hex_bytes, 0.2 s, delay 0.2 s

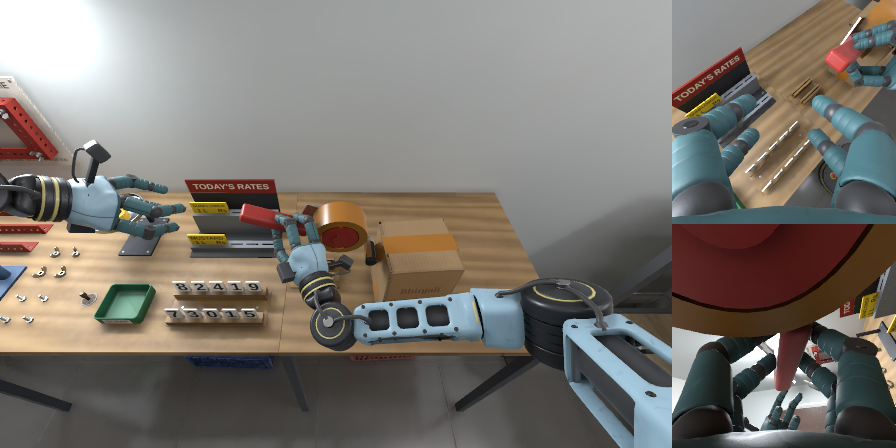R -94 433 390, -43 -10 90, -33 94 -5, 15, tips 20 -12 128, 19 19 132, -19 18 132, -19 -13 129. L -297 369 369, 55 64 54, 70 0 -71, 49, tips 19 33 131, 19 -33 131, -19 -33 131, -19 33 131. Base. Head 0 48. Camera 750, 0 74 67, 100 0 0

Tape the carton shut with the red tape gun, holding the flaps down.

8008017FB7EF8047E7FF18008008008008008008008008008008008008008008008008008008DB800800800800800800800800800800800800800800800800800
